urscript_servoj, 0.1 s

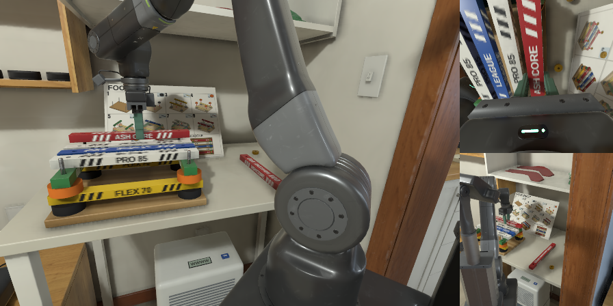R joints -3 32 76 0 72 -52, 578 -40 137, 0 0 -100, 82 -57 0, 29. Torso joints 431. Base. Camera 12 324 286, 54 -79 -30, -82 -58 4
servoj([-0.0495, 0.5658, 1.3257, -0.0039, 1.2513, -0.9102])
rq_move(187)
set_torso([0.431])
set_base([0.000, 0.000, 0.0000])

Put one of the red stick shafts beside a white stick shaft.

servoj([-0.0502, 0.5743, 1.3358, -0.0035, 1.2329, -0.9095])
rq_move(255)
set_base([0.000, 0.000, -0.0002])
